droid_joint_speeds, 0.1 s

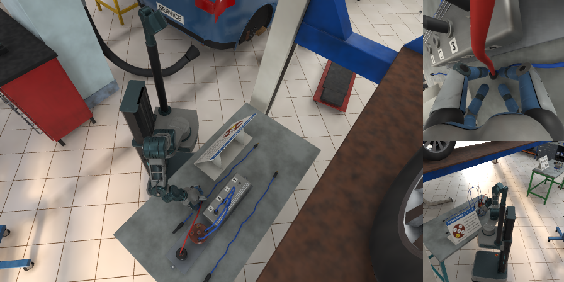R joints 106 -20 31 128 -39 26 120, 232 -395 25, 55 21 -81, -83 21 -51, 37, tips 0 -28 157, 28 0 158, 0 28 157, -28 0 157. Torso joints 586. Base. Camera 264 -809 1363, 1 52 -86, 100 6 4

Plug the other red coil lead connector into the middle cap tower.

[0.00, 0.00, -0.01, 0.01, 0.00, 0.00, 0.00, 0.79, 0.000, 0.025, 0.000, -0.031, 0.000, 0.000, 0.000, -0.027, -0.001, 0.025, 0.000, -0.001, 0.000, 0.000, 0.000, 0.00]
